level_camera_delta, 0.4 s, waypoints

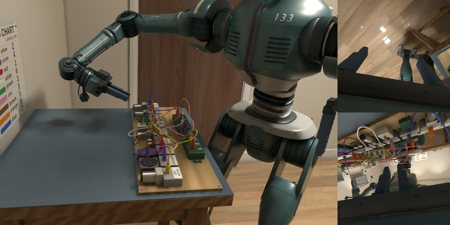R -130 317 913, 92 38 -10, 11 1 99, 17. L 309 217 373, 0 100 0, -72 0 69, 110. Base. Camera 444, 2 37 93, 100 -5 0

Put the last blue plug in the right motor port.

done
